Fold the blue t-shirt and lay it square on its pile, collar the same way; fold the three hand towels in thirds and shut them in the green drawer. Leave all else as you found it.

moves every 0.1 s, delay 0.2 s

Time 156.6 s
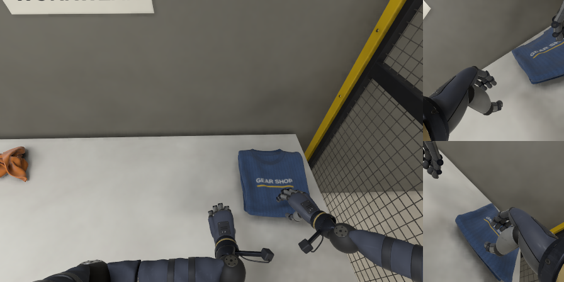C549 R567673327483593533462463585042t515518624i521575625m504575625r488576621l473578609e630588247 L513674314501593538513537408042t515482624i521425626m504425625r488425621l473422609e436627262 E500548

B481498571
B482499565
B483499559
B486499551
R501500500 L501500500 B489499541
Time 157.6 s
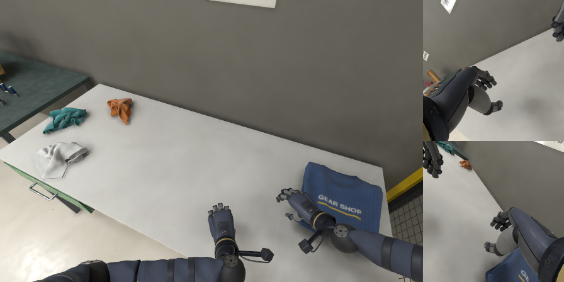C548 R567673327484593533462463585042t515518624i521575625m504575625r488576621l473578609e630588247 L513673314501592538513538408042t515482624i521425626m504425625r488425621l473422609e436627263 E500548

B500500524
L498500500 B500500532
B500500540
R498500501 B500500547
B500500554
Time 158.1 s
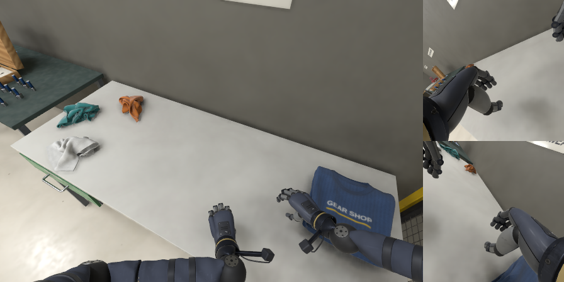C548 R567673327483593533462463585042t515518624i521575625m504575625r488576621l473578609e629588247 L513673314501592538513538408042t515482624i521425626m504425625r488425621l473422609e436627263 E500548

B500500561
L499500500 B500500566
B500500571
B500500575
B500500578
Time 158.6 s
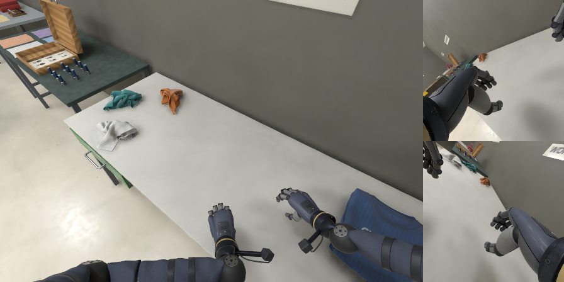C549 R567673327483593533462463585042t515518624i521575625m504575625r488576621l473578609e629588247 L513673314501593538513538408042t515482624i521425626m504425625r488425621l473422609e435627263 E500548

B500500580
B500500581
B500500581
B500499580
B500499579
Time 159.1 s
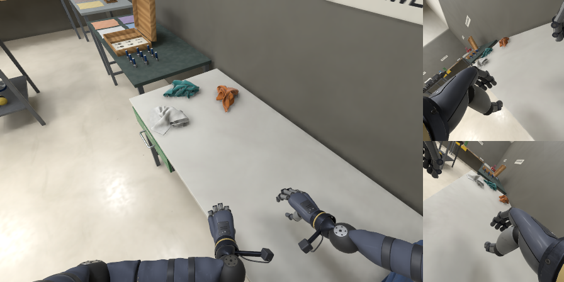C549 R567673327483593533462463585042t515518624i521575625m504575625r488576621l473578609e629588247 L513673314501593538513537408042t515482624i521425626m504425625r488425621l473422609e435627263 E500548

B500499577
B500499573
B500499568
B501499562
B501499556
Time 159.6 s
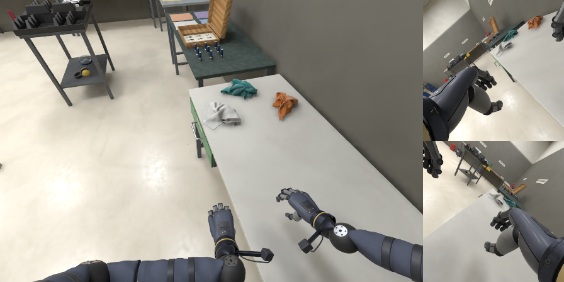C549 R567673327483593533462463585042t515518624i521575625m504575625r488576621l473578609e630588247 L513673314501593538513537408042t515482624i521425626m504425625r488425621l473422609e436627263 E500548

B500499550
B500499543
B500499534
B500499526
R501500499 L501500500 B500499517
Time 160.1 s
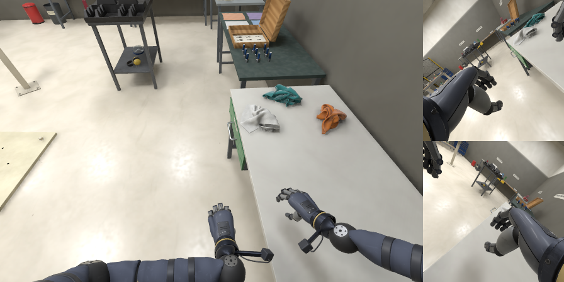C549 R567673327484593533462463585042t515518624i521575625m504575625r488576621l473578609e630588247 L513673314501593538513537408042t515482624i521425626m504425625r488425621l473422609e436627262 E500548

R502500499 B501499508
B503499502
B508499500
B516499501
B525499503
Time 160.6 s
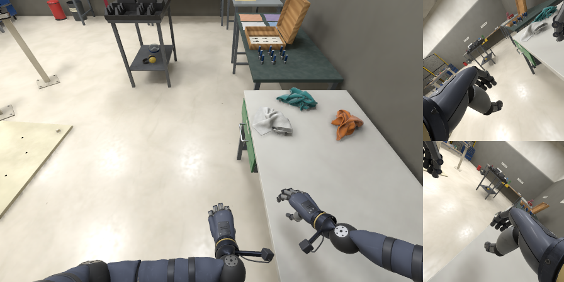C548 R568673327484593533462463585042t515518624i521575625m504575625r488576621l473578609e630588248 L513673314501592538513538408042t515482624i521425626m504425625r488425621l473422609e436627264 E500548

L500501503 B533500506
B539500508
L500501502 B546500508
B552501507
B557501507
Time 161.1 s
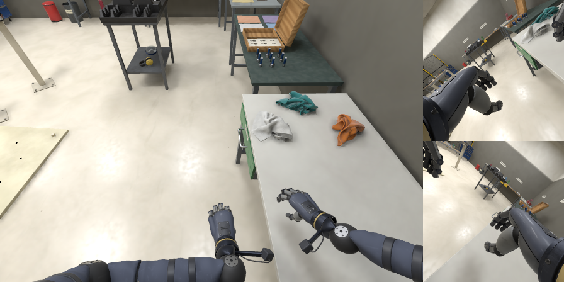C548 R568673327483593533462463585042t515518624i521575625m504575625r488576621l473578609e630588247 L513673314501592538513538408042t515482624i521425626m504425625r488425621l473422609e436627263 E500548

B561501505
B565501504
B568501504
B570501503
B570502503
